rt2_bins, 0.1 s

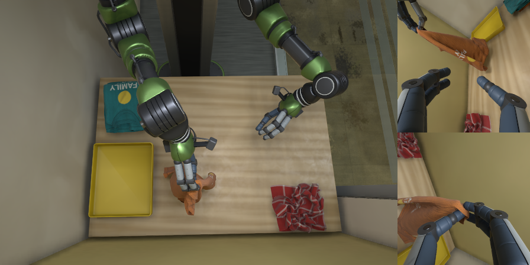R 647 15 429, 80 19 -57, 60 -20 77, 0, tips 0 -5 141, 12 8 145, -12 9 145. L 477 243 300, 59 -72 -37, -52 1 -85, 49, tips 0 33 145, 12 -32 146, -12 -32 146. Base. Camera 662 23 1093, -22 2 -97, 2 100 1

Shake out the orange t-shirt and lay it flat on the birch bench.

0 123 128 139 125 121 131 255 128 128 128 128 128 128 128 128 128 121 126 128 127 123 126 157 128 128 128 128 128 128 128 128 128 128 128 128
